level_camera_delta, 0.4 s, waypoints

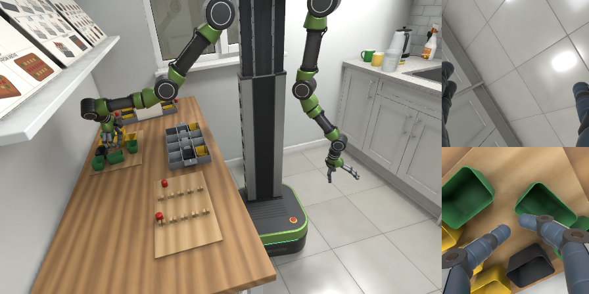R -592 590 1064, 0 100 0, -29 0 -96, 22, tips 0 -14 146, 12 12 146, -12 37 147. L 596 943 1072, 44 87 -24, -75 50 43, 126, tips 0 75 145, 12 -74 147, -12 -74 147. Base. Camera 1539, -5 53 85, 100 10 0

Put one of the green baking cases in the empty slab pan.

R500534494500500500501t500500500i500500500m500500500 L500500500 B500500500
